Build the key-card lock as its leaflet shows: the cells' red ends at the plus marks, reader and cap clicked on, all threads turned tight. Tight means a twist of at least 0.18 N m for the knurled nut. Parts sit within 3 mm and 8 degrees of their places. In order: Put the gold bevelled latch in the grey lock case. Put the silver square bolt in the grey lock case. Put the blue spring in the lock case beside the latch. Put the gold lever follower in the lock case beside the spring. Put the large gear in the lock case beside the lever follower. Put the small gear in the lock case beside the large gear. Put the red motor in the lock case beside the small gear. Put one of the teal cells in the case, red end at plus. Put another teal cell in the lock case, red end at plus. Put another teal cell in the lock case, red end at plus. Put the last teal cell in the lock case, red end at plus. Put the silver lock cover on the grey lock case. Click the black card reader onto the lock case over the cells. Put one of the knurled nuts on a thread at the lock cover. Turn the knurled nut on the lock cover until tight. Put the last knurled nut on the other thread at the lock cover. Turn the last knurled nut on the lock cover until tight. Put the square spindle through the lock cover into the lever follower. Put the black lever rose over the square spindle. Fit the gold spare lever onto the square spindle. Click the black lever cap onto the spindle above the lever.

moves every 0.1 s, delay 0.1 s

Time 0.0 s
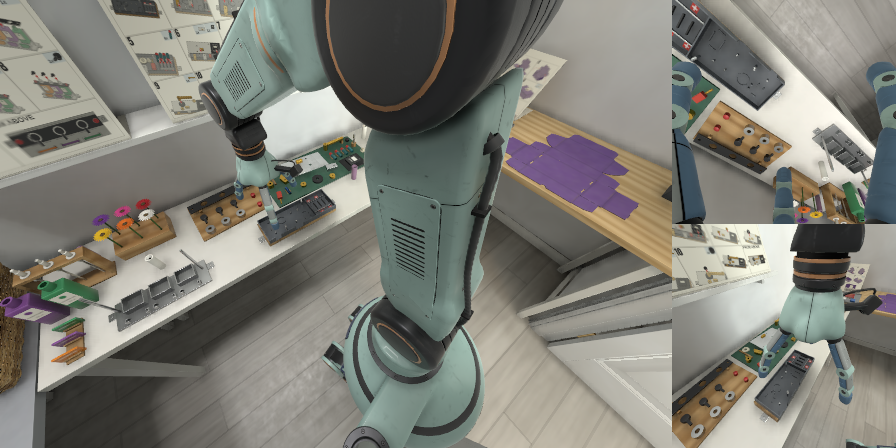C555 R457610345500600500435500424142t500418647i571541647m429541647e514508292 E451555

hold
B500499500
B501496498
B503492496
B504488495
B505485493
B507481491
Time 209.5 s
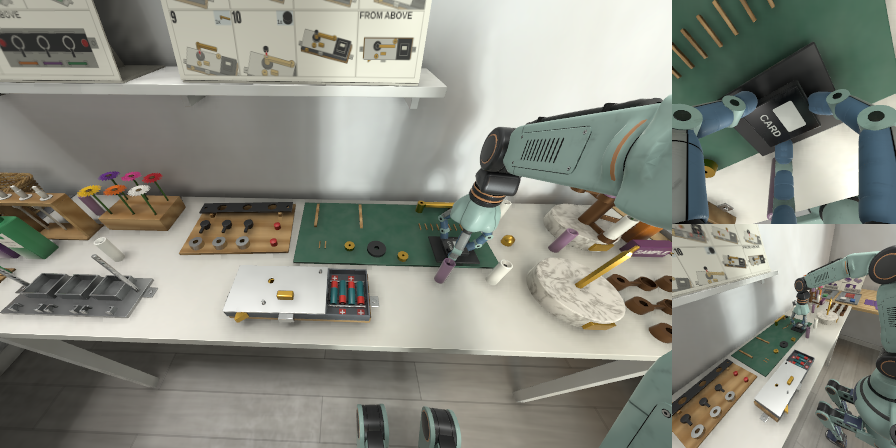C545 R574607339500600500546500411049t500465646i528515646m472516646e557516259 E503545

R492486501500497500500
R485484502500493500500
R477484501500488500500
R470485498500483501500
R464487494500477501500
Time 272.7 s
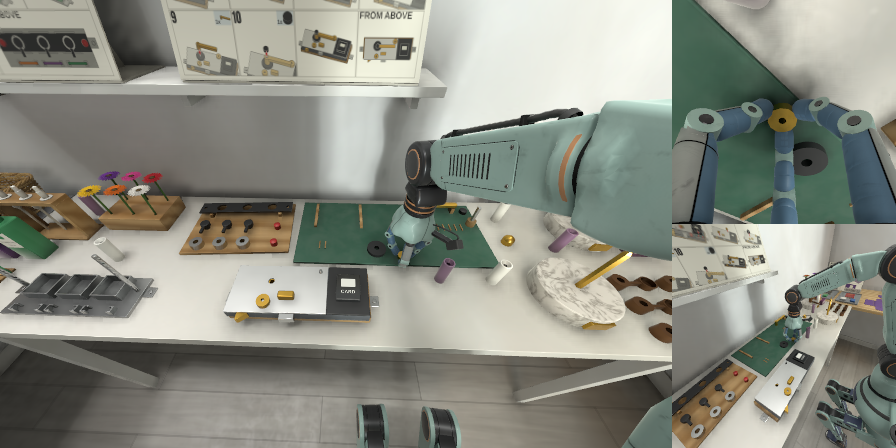C545 R541611334500600499403500477019t500481646i515508646m485509646e552514256 E503545

hold
Rm511493494
Ri488493493
hold
R500499500
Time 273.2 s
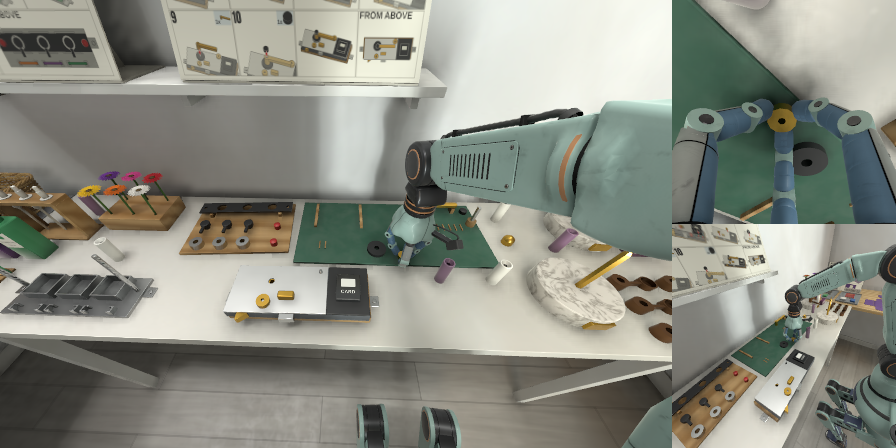C545 R541611334500600499403500477019t500481646i514508646m485508646e552514256 E503545

R500497500
R500494500
R500492500
R496489499500499500500
R489488496500497500500i489492494m511492494
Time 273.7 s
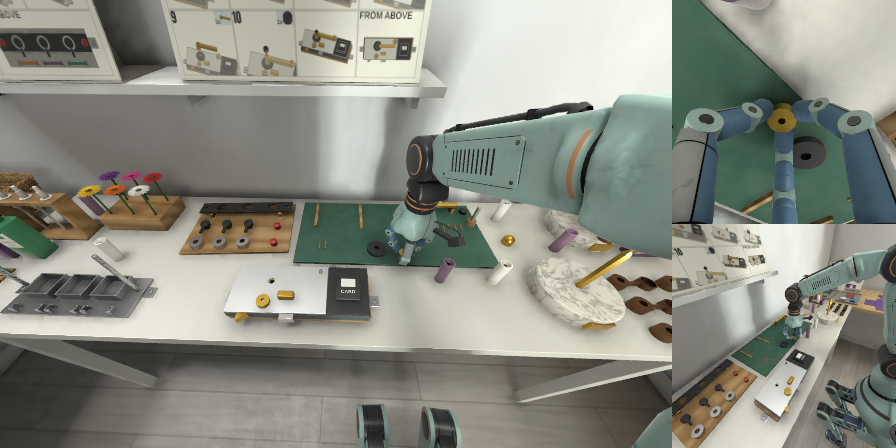C545 R540607334500600499403500476019t500481646i514508646m485508646e552514254 E503545

R480487493500493500500
R473486491500488500500
R467485489500485501500
R463486487500482501500
R460486485500480500500
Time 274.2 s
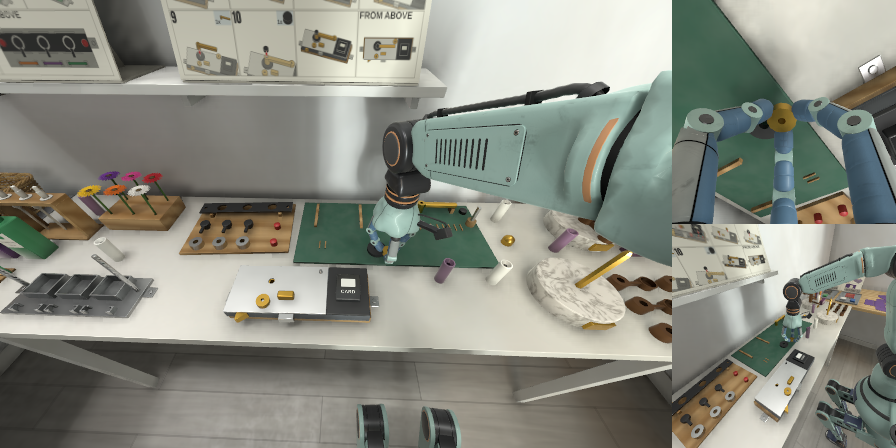C545 R525600329500600500411500454019t500481646i515508646m485508646e551512250 E503545

R458487485500479501500
R459489485499479501500
R459491485499479501500
R460493486500481501500
R464494488500484501500
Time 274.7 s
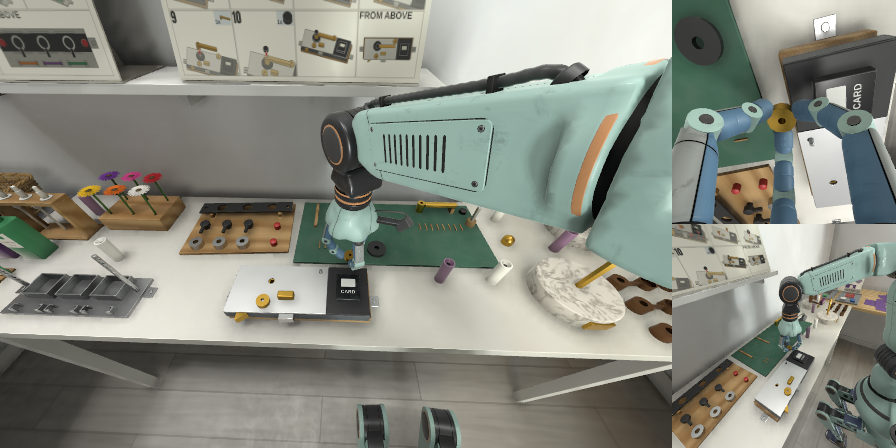C545 R503594320500600500435500424019t500481646i515508646m485508646e549512249 E503545

R470495489500487501500
R476496491499491501500
R485497494499495500500
R493499498500498500500
hold
